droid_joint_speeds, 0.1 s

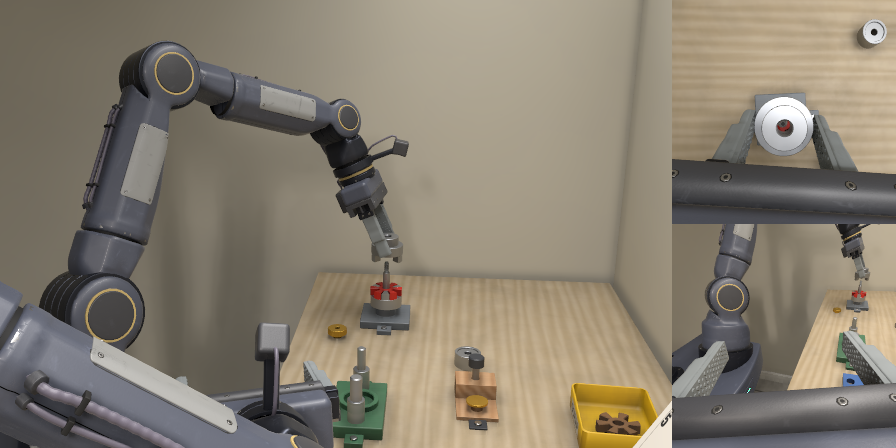R joints 20 26 20 106 47 88 53, 353 -61 204, -38 92 -12, 92 39 2, 110. L joints 50 13 4 80 6 58 123, 415 571 140, 41 -3 -91, -7 -100 0, 53. Torso joints 444. Base. Camera 550 -707 560, -16 94 -29, 99 17 0

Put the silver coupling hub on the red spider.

[0.00, 0.00, 0.00, 0.00, 0.00, 0.00, 0.00, 0.00, 0.03, 0.09, -0.02, 0.10, 0.04, -0.18, -0.08, 0.61, 0.000, 0.000, 0.000, 0.00]
